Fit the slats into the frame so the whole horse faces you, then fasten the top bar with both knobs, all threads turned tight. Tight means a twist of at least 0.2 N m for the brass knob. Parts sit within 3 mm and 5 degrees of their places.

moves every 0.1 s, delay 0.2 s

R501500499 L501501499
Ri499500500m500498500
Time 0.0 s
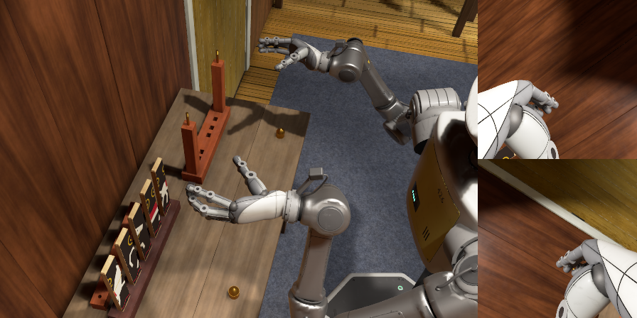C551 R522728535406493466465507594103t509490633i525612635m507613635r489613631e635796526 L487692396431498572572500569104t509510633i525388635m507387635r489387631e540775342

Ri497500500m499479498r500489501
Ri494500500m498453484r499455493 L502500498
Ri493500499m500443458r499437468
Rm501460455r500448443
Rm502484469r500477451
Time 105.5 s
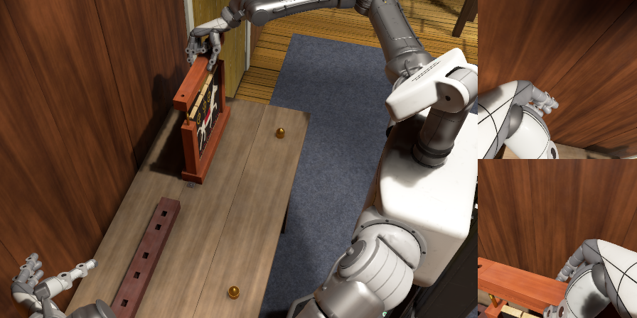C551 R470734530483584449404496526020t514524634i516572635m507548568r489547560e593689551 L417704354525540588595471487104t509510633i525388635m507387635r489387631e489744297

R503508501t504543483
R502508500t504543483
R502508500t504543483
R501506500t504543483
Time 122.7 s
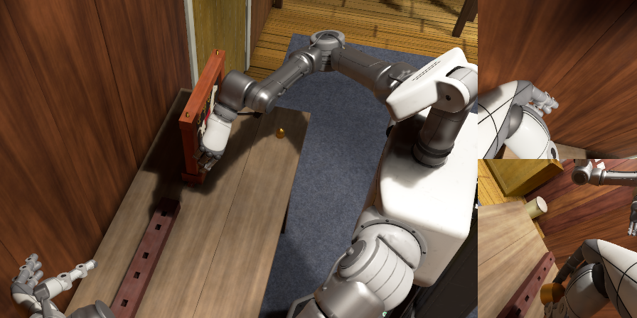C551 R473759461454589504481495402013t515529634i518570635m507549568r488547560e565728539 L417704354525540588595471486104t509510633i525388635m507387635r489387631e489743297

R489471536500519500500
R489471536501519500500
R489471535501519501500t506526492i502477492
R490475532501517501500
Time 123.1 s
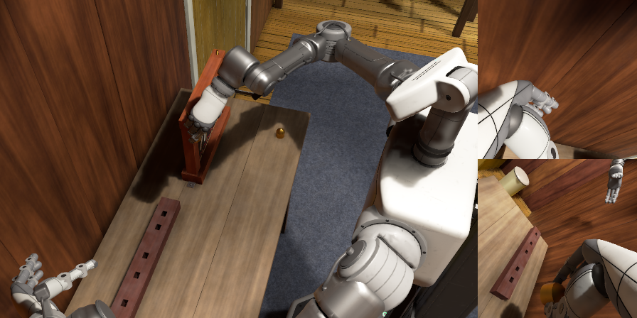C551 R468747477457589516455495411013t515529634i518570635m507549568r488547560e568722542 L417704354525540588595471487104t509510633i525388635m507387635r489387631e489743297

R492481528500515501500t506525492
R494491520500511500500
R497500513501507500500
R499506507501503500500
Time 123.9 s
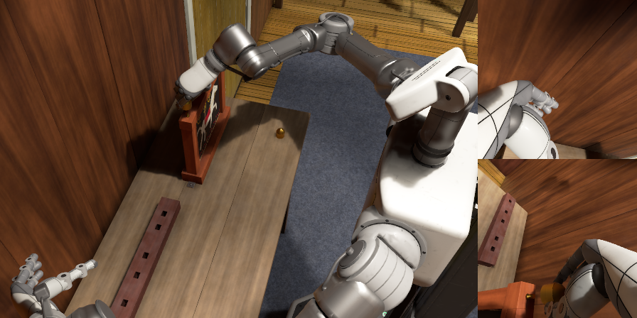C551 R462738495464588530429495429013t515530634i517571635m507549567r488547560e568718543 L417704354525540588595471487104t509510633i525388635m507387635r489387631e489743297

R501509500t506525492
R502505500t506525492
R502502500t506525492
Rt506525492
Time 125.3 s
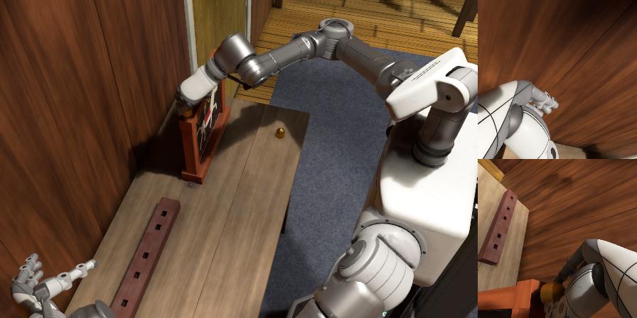C551 R462744495464588530429495430013t515530634i517571635m507549567r488547560e570722543 L417704354525540588595471487104t509510633i525388635m507387635r489387631e489743297

R502505500t506525492
R502505500t506525492
Rt506525492
Rt506525492
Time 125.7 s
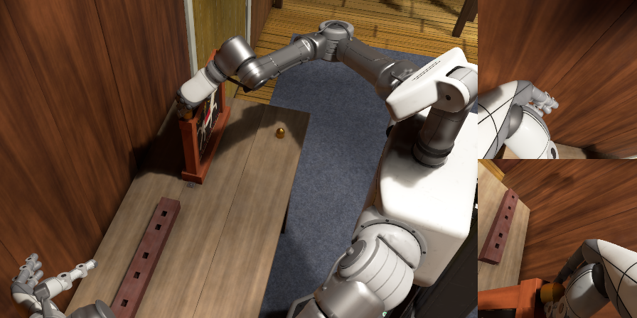C551 R462747495464588530429495430013t515530634i517571635m507549567r488547560e570723542 L417704354525540588595471487104t509510633i525388635m507387635r489387631e489743297

R501503500t506525492
Rt506525492
Rt505519494i502482494
Rt502506499i501494499
R501502500t500499500i501500500
Ri501501500
R501502500500500499500i500501500
R501502501498500497500t500500499i500501500
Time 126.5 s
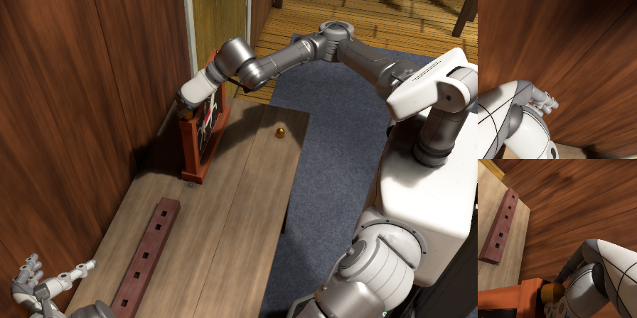C551 R462747495463588530429494430015t515528634i517571635m507549567r488547560e570724542 L417704354525540588595471487104t509510633i525388635m507387635r489387631e489743297

R500501501496500495500t500498500i500503500
R500500502493500491500t499493500i500507500m500499504r500499503
R499499502490499488500t498491500i499510500m500498507r500499505
R499499502488499487500t498490500i499511500m500498508r500499506
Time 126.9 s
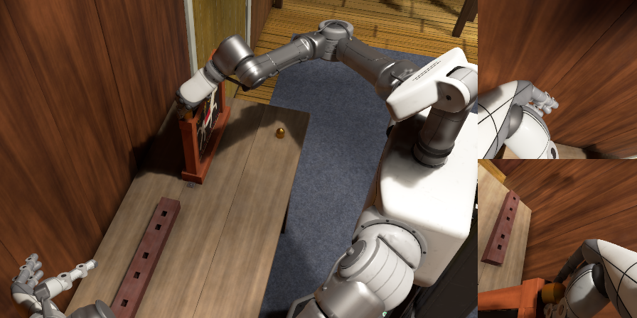C551 R462747495467590528429496430017t515527634i517574635m507549567r488547560e569722542 L417704354525540588595471487104t509510633i525388635m507387635r489387631e489743297

R499499502488500487500t499492500m500500507r500499506
R499499502489500487500i500504500m500500505r501499505
R499499502490500488500m500500503r501498504
R500500502492500490500i500501500m500500502
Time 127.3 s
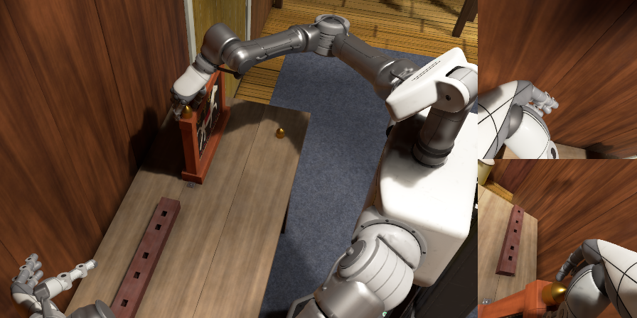C551 R462747495484598513429498430033t513516634i516586635m507547576r489545567e565718542 L417704354525540588595471487104t509510633i525388635m507387635r489387631e489743297

R500500501494500493500
hold
R501500500499500499500
hold
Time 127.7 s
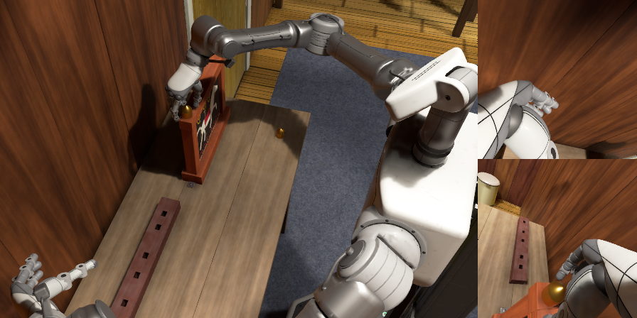C551 R461747495499600501429500430037t513514634i516587635m507547580r490543571e560715540 L417704354525540588595471487104t509510633i525388635m507387635r489387631e489743297

hold
R503501507
R504501514
R506501519
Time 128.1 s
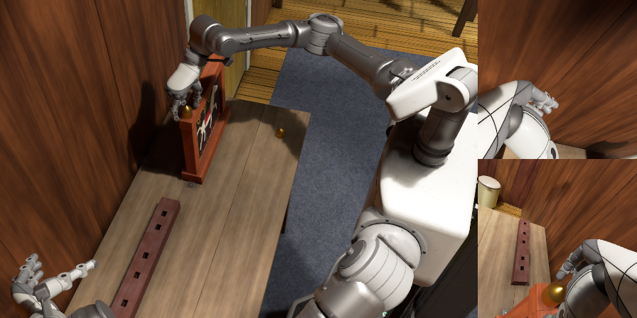C551 R461747495500600500429500430037t513514634i516587635m507547580r490543571e560715539 L417704354525540588595471487104t509510633i525388635m507387635r489387631e489743297

R507501521
R511500520
R517500517
R522501507
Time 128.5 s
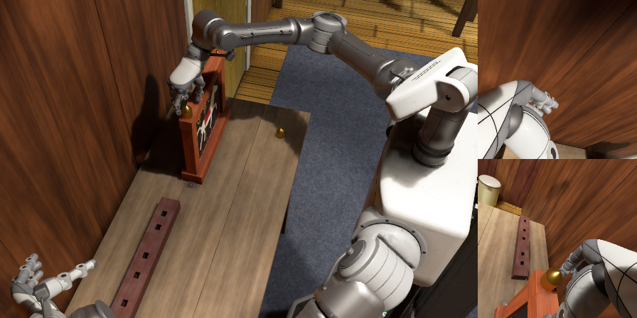C551 R463747502500600500429500430038t513514634i516589635m507547580r490543571e563715541 L417704354525540588595471487104t509510633i525388635m507387635r489387631e489743297

R524501497i502494500
R521501484i503494500
R513501474i503499500
R499502474i503504501
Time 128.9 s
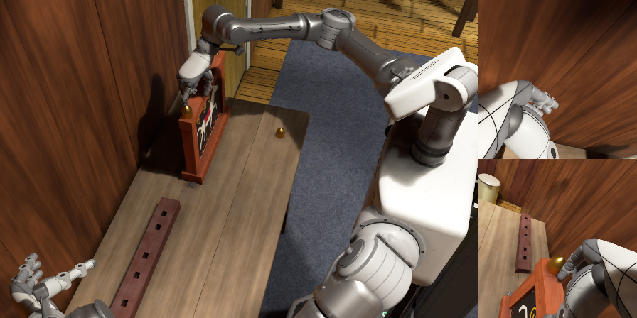C551 R469747507500600500427500431036t513514634i514587635m507547580r490543571e571714545 L416704355525540588595471486104t509510633i525388635m507387635r489387631e489743297

R485502479i502507501
R478502490i500508501
R477501502i499509500
R483501515i498507500
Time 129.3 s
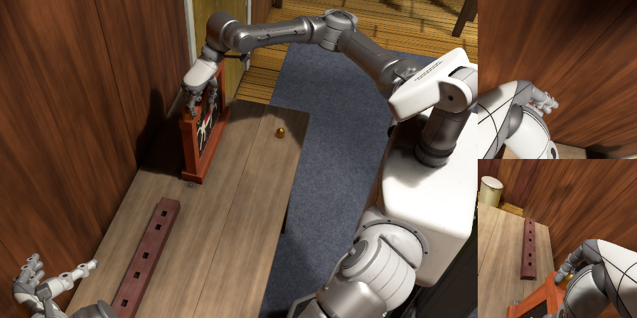C551 R471747498500600500429500430033t513514634i519581635m507547580r490543571e568716544 L417703354524540588595472487104t509510633i525388635m507387635r489387631e489743297

R492501522
R505500522i498500500
R515500517i497497499e513494507
R522500507i498495499
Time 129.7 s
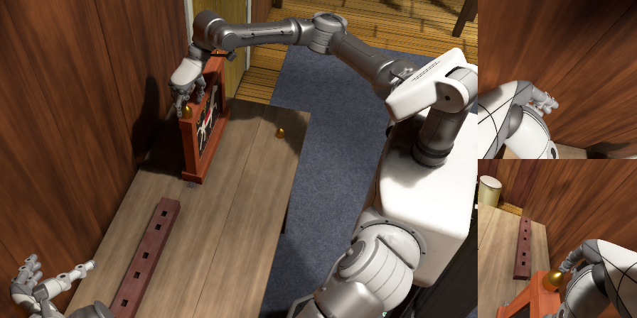C551 R463747502500600500429500430039t513514634i518593636m507547580r490543571e563715541 L416704354525540588595471487104t509510633i525388635m507387635r489387631e489743297

R524500497i500491500
R520500485i502492501
R513501475i502497501
R499502474i502503501
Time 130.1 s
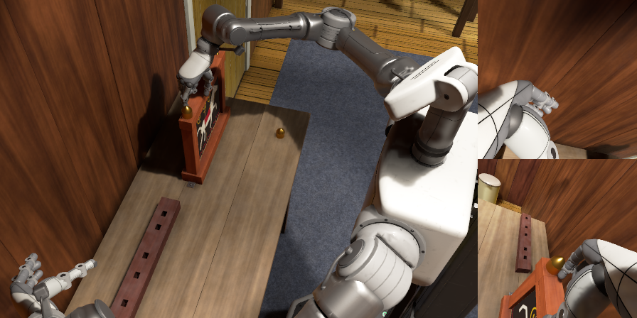C551 R470747507500600500428500431037t513514634i514588635m507547580r490543571e571714545 L416704355525540588595471487104t509510633i525388635m507387635r489387631e489743297

R486502478i501506500
R478502489i500509500
R476502502i499512500
R481502516i498510500
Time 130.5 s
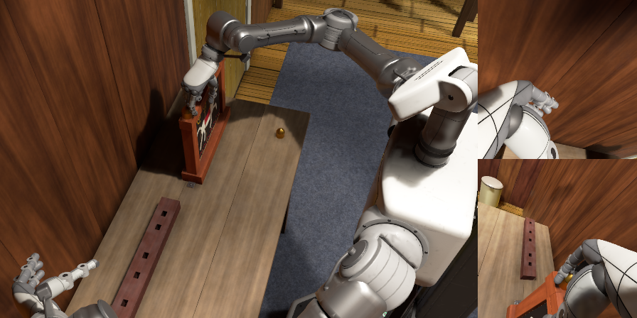C551 R471747498500600500429500430032t513514634i518578635m507547580r490543571e569715544 L417703354525540588595472487104t509510633i525388635m507387635r489387631e489743297

R491501523i498503500
R505500522i498500500
R516499516i499497500
R522500506i500496500
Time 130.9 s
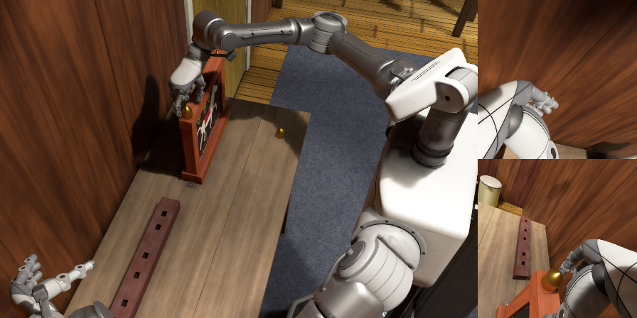C551 R463747502501600500429500430039t513514634i517592635m507547580r490543571e563715541 L416704354525540588595471487104t509510633i525388635m507387635r489387631e489743297

R524500497i501493500
R519501485i502494500
R512501475i503498500
R500502468i503503501
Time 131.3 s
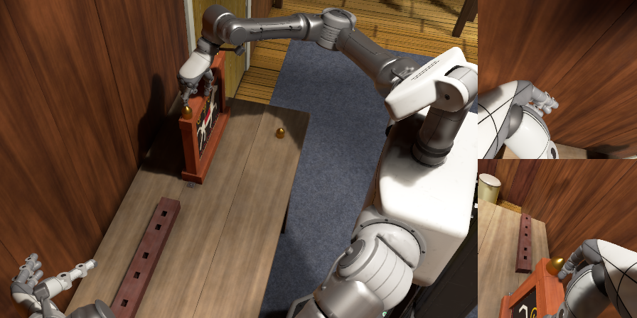C551 R470747507500600500428500431037t513514634i514587635m507547580r490543571e571714545 L417704354525540588595471487104t509510633i525388635m507387635r489387631e489743297

R488502468i502507501
R477502481i500507501
R472501496i499502500
R479500504
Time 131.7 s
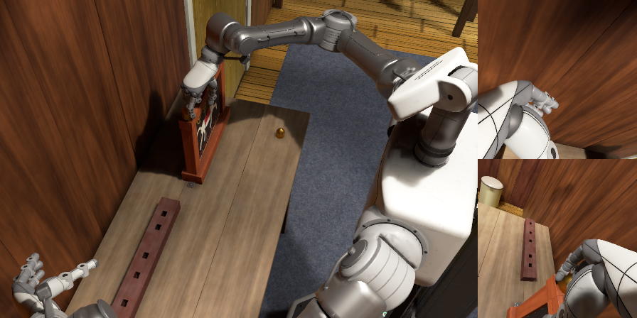C551 R471747496500600500428500430036t513514634i518585636m507547580r490543571e568716543 L417703354524540588595472487104t509510633i525388635m507387635r489387631e489743297

R490500503
R498500501
hold
hold
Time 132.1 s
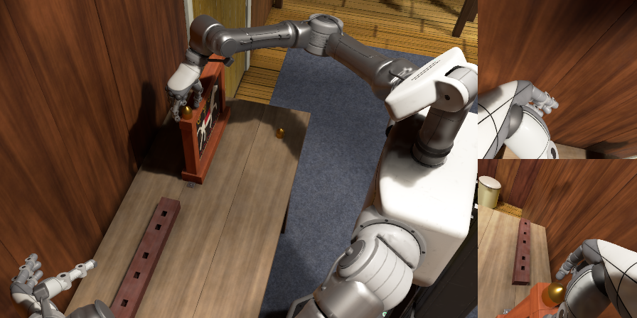C551 R462747495501600500429500430037t513514634i517587636m507547580r490543571e560716539 L417704354525540588595471487104t509510633i525388635m507387635r489387631e489743297

hold
R503501507e502495502
R504501514
R505500519
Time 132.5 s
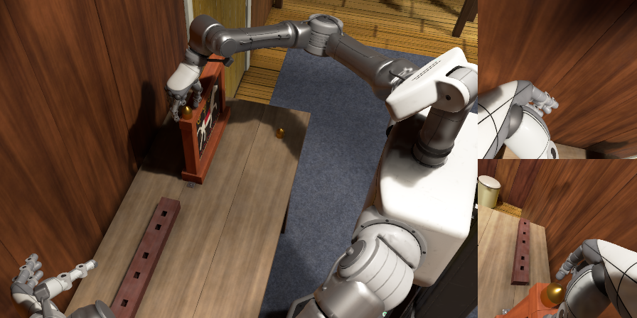C551 R461747495500600500429500430037t513514634i517587636m507547580r490543571e560716539 L417704354525540588595471487104t509510633i525388635m507387635r489387631e489743297

R507500520
R512500520
R517501517
R522501508i500496500
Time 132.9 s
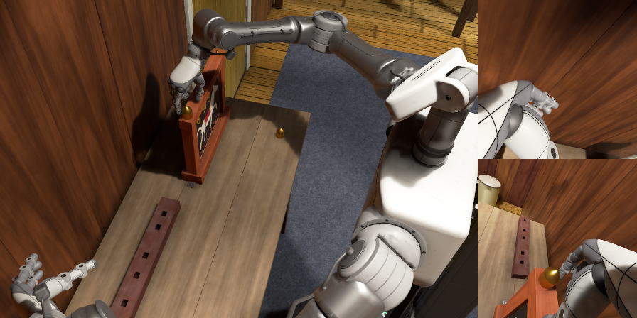C551 R463747503500600500429500430038t513514634i516590636m507547580r490543571e563714541 L417704354525540588595471487104t509510633i525388635m507387635r489387631e489743297

R525501498i501494500
R521501485i503494500
R514501474i503496500
R499501473i503502500
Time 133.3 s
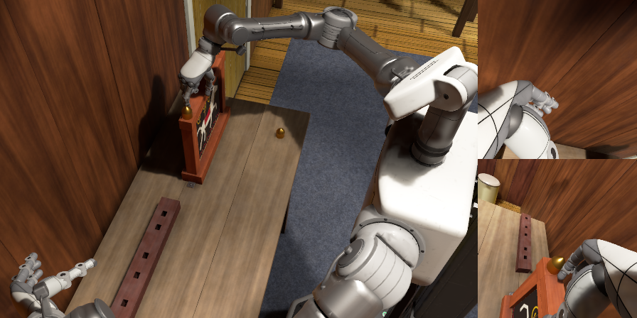C551 R471747507500600500427500431036t513514634i514586635m507547580r490543571e571714545 L416704355525540588595471486104t509510633i525388635m507387635r489387631e489743297

R486502478i502505500
R478502490i500508501
R476502502i499511501
R480502514i498521502
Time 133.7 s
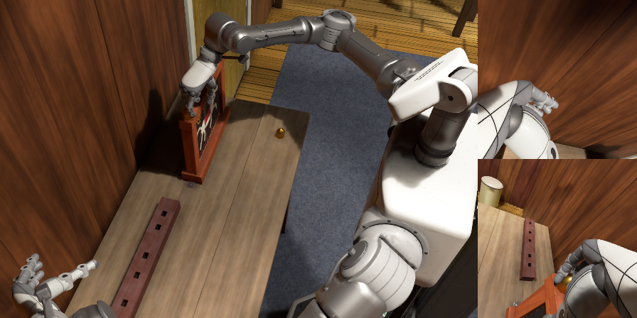C551 R470747497500600500429500430030t513514634i519574634m507547580r490543571e569715544 L417703354525540588595472487104t509510633i525388635m507387635r489387631e489743297

R483502525i495527502
R490502530i492529501
R498503530i487527499
R505504521i481519498
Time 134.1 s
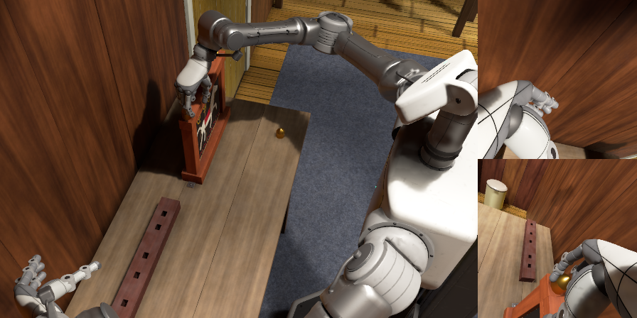C551 R468746500501600499431500427033t513514634i529580636m507547580r490543571e564715541 L419703353524540588595472486104t509510633i525388635m507387635r489387631e489743297

R511503508i475507498
R516502492i472498498
R516501481i474491499e511495505
R500501476i482487499
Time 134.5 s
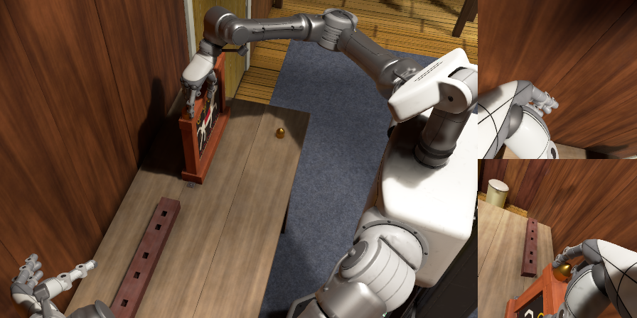C551 R472747504500600499432500427046t513514634i529605635m507547580r490543571e569715544 L416704354525540588595471487104t509510633i525388635m507387635r489387631e489743297

R483501477i491487499
R472501487i499491500
R471500499i502495500
R479500503i502497500
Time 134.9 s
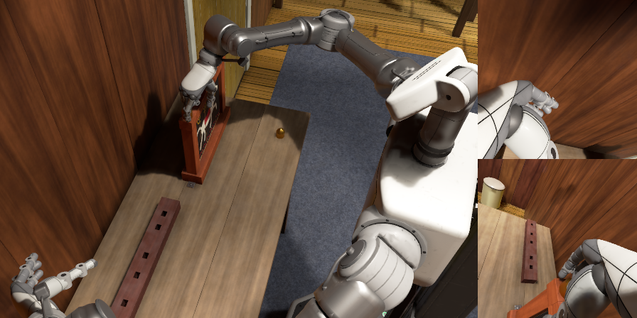C551 R470747495500600500429500429039t513514634i513592635m507547580r490543571e568715544 L417704354525540588595471487104t509510633i525388635m507387635r489387631e489743297

R490500502i502499500
R497500501
hold
hold
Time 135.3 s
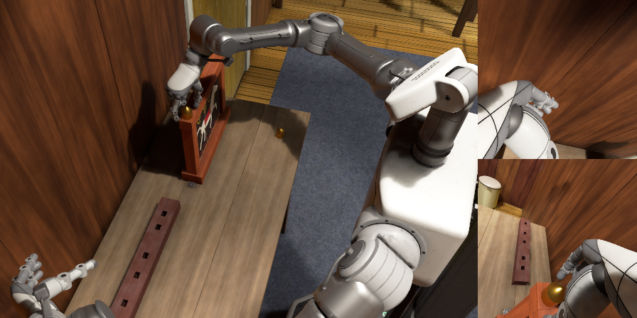C551 R462747495501600500429500430037t513514634i516588635m507547580r490543571e560715540 L417704354525540588595471487104t509510633i525388635m507387635r489387631e489743297

hold
R502499500t500501500i500496500
R503498500500496500500t500502500i500495500
R503498500500478500500i500495500
R502500500500458500500t500502500i500497500
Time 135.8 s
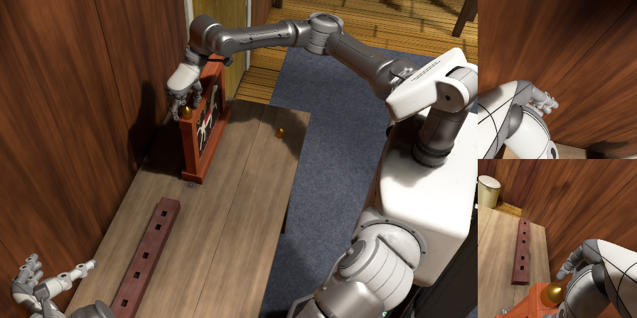C551 R461747495500600500429500430036t513514634i516586635m507547580r490543571e560715540 L417704354525540588595471487104t509510633i525388635m507387635r489387631e489743297

R500501499500447500500t500502500
R500500499500448500500t500502500
R501501498500466500500t500503500
R502503499500486499500t499500500
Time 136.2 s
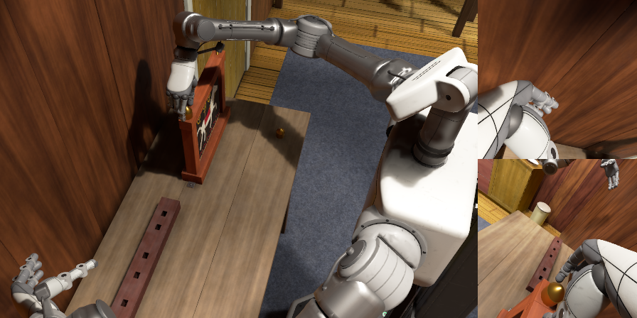C551 R461747495499600500480500402031t513516634i516582635m507547580r490543571e550713534 L417704354524540588595471487104t509510633i525388635m507387635r489387631e489743297

Rt500509499i501490499m500500499r500500499
Rt500501500i500499500m500500501r500500501
Rt500504500i500497500m500500501
Rt501514498i502488498m500500498r500501498
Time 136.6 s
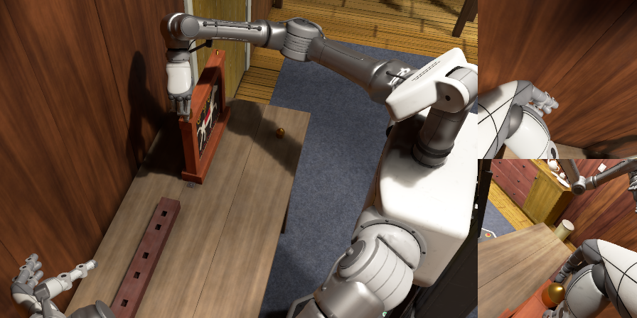C551 R462747495500600500501500400024t514521634i516577635m507547579r490543571e543712529 L417703354525540588595472487104t509510633i525388635m507387635r489387631e489744297

Rt500502500i500498500m499500500r500501500
R502501500t500501501i499498501
Rt500506499i500494499m500500501r500500501
Rt502525493i503477493m500500497r500500497
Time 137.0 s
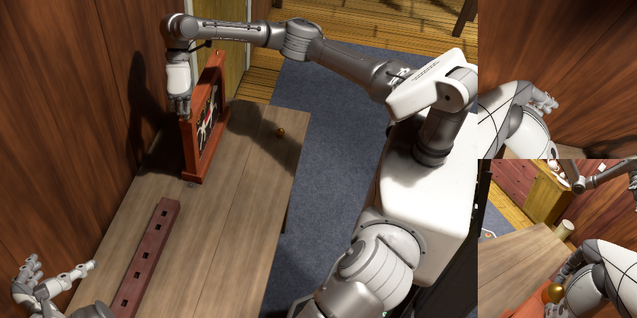C551 R461747495500600500501500400017t515527634i517574635m506547579r490544571e543712528 L417704354525540588595471487104t509510633i525388635m507387635r489387631e489743297

Rt504539484i506463483
Rt504539483i506462482m500500496r500500497
Rt504539483i506462482m500500497r500500497
Rt504538483m500500497r500500497
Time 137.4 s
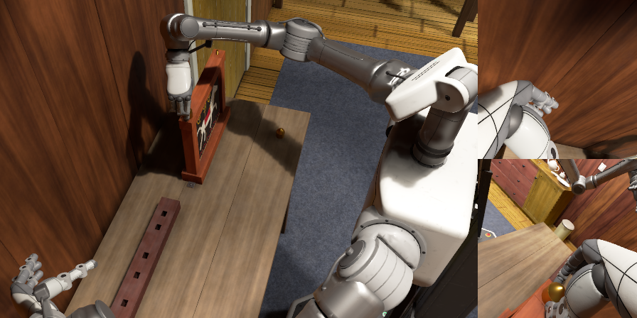C551 R461748495500600500501500400011t515531633i518571635m506547577r490544568e543712529 L417704354525540588595471487104t509510633i525388635m507387635r489387631e489743297

Rt504538483m500500497r500500497
Rt504538483m500500497r500501497
Rt504538483m500500497r500501497
Rt504538483m500500497r500501497
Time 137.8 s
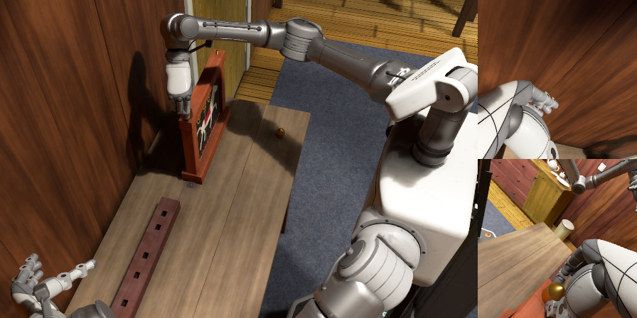C551 R462748495500600500501500400011t515531633i517571635m507547573r490544565e543712529 L417704354525540588595471487104t509510633i525388635m507387635r489387631e489744297

Rt504538483m500500497
Rt504538483m500501498r499501498
R503500500t504538483
Rt504538483m500502499
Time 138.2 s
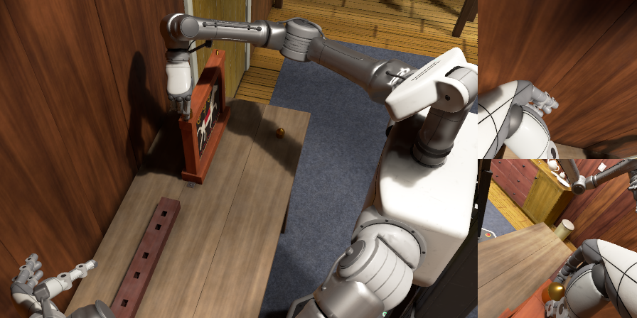C551 R462748495500600500501500400011t515531633i517571635m507547569r489546561e543712529 L417704354525540588595471487104t509510633i525388635m507387635r489387631e489744297

Rt504538483r500501500
Rt504538483
Rt504538483
R503500500500503500500t504538483
R503500500500520500500t504538483
R503500500500537500500t504538483
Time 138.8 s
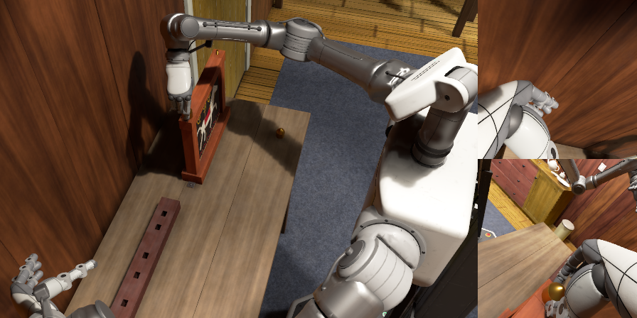C551 R462748495500600500501500400012t515531633i517571635m507549568r489547560e543712529 L417704354525540588595471487104t509510633i525388635m507387635r489387631e489744297

R503500501500547501500t505539482
R503500500500546501500t505539482
R503500500499530501500t505539482e522499513
Rt505540482
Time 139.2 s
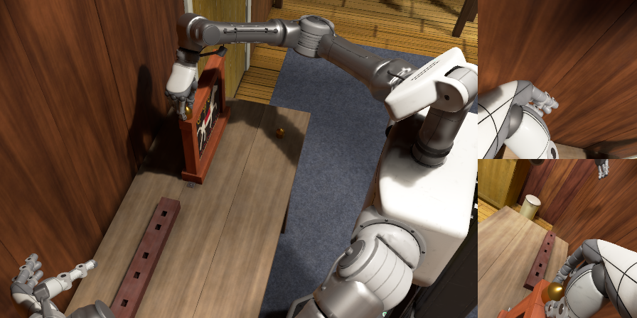C551 R461748495501600501452501412013t515530634i519571635m507549568r489547560e553714536 L417704354525540588595471486104t509510633i525388635m507387635r489387631e489744297

R502500500t505540482
Rt506540482
R502500500500506500500t506540482
R502500501500525500500t506540482
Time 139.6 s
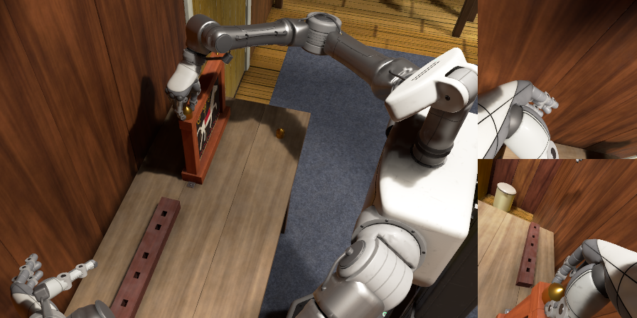C551 R462748495500600500438500421013t515530634i520570635m507549568r489547560e558714539 L417704354525540588595471487104t509510633i525388635m507387635r489387631e489743297

R502500501500542500500t506540482
R503500500500534501500t506540482
Rt506540482
Rt506540482
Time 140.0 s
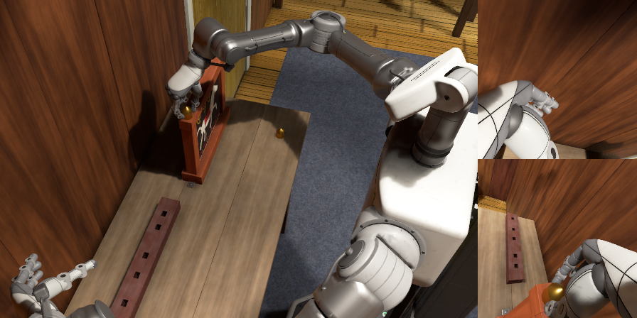C551 R462747495501600500415501448012t515530634i520570635m507549568r489547560e562714541 L417704354525540588595471486104t509510633i525388635m507387635r489387631e489744297

Rt507540482
R502500500500506500500t507540481
R502500501500518500500
R502500501500529500500
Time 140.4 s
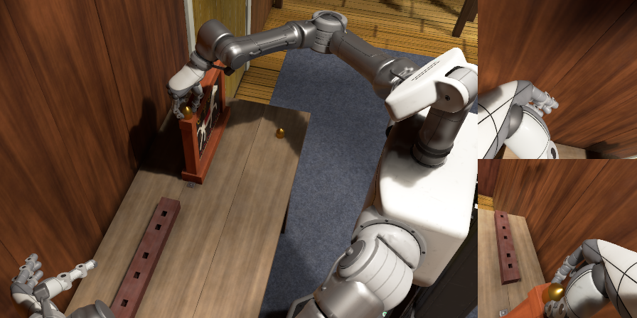C551 R462748495500600500412500452013t515530634i521570635m507549568r489547560e563715541 L417704354525540588595471487104t509510633i525388635m507387635r489387631e489743297

R502500501500524501500
hold
R501500504
R501500504
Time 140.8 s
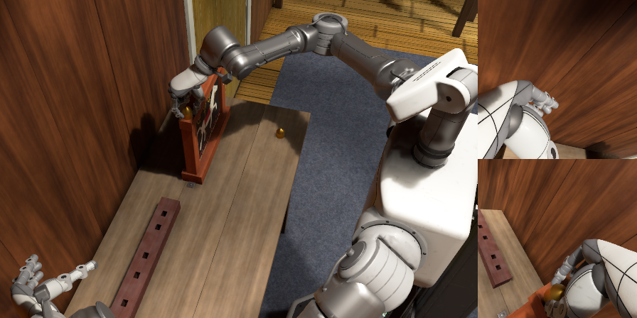C551 R462748494500600500403500476011t515531633i521569635m507549568r489547560e564716541 L417704353525540588595472486104t509510633i525388635m507387635r489387631e489744297

Rt506530489i501471487
Rt502511497i499490497
R501499504t500499500i500501500
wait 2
Rt500500499i499500500
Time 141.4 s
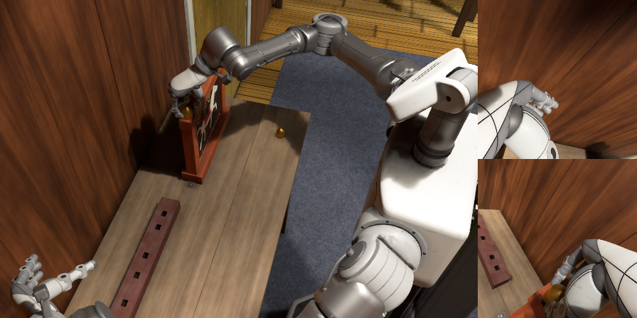C551 R462747494500600500403500477013t515530634i521569635m507549568r489547560e564717541 L417704354525540588595471486104t509510633i525388635m507387635r489387631e489743297

R501498503t500498500i500502500
R501490503t499492500i499508500m500499504r500499503
R502480503t498489500i498515500m500498507r500497507
R505470503501499500500t498490500i495515500m500498508r500497507
